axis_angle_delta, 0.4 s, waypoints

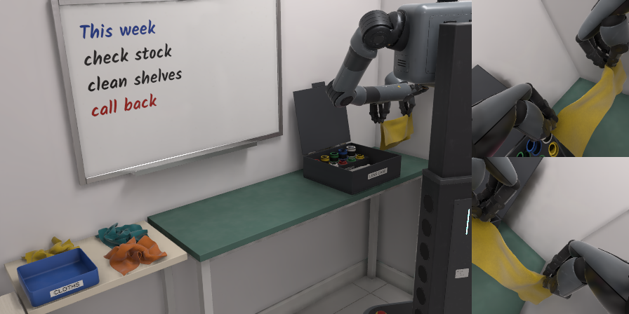R 618 -182 222, 6 -6 -100, 86 51 2, 0, tips 16 37 123, 24 52 125, 6 50 126, -13 48 121. L 539 -23 222, 3 -2 -100, -97 -23 -2, 0, tips 16 -41 121, 24 -47 124, 6 -45 123, -13 -48 121. Base. Camera -1426 887 740, 95 -12 -30, -14 -99 -5

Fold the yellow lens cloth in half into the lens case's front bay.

right position: -1.9 1.6 4.5; rotation: -0.43 0.89 0.15 0.7; thumb: 0.5 3.5 -1.8; index: -0.2 -2.2 -1.1; middle: 0.0 -1.3 -0.7; ring: 0.0 0.1 0.0
left position: -2.1 2.1 4.4; rotation: 0.81 0.58 -0.08 0.2; thumb: 0.6 -2.9 -1.5; index: -0.2 2.1 -1.1; middle: 0.0 0.8 -0.5; ring: 0.0 -0.1 0.0
base: 0.0 0.0 0.0
